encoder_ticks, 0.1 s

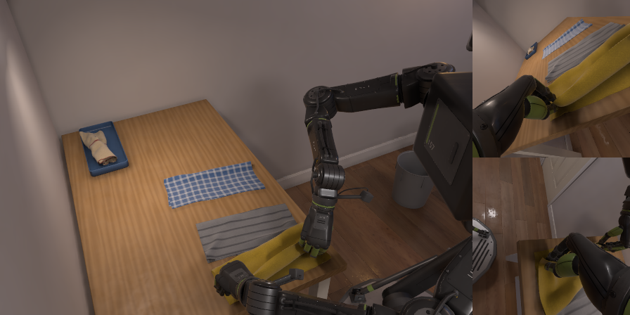R joints 72 19 -98 106 57 -59 17, 375 44 808, 3 -22 -97, 26 94 -21, 0, tips 14 39 125, 19 53 126, 4 52 126, -13 47 121, -28 50 110. L joints 54 36 -61 63 104 -48 -58, 600 164 811, 11 -22 -97, -48 84 -24, 0, tips 15 -41 125, 23 -53 126, 3 -50 126, -13 -47 121, -28 -49 109. Torso joints 411. Base. Camera 572 751 1672, 2 -80 -60, -100 0 -4
2865,2265,935,3250,2700,1378,2239,0,14,39,125,19,53,126,4,52,126,-13,47,121,-28,50,110,2668,2457,1358,2767,3230,1506,1393,0,15,-41,125,23,-53,126,3,-50,126,-13,-47,121,-28,-49,109,411,0,0,2048

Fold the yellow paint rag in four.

2871,2257,932,3241,2717,1372,2223,0,17,60,117,20,39,121,5,46,123,-13,47,121,-28,50,110,2661,2457,1367,2763,3240,1505,1379,0,17,-63,115,20,-40,121,4,-42,122,-13,-48,122,-28,-50,110,411,0,0,2048
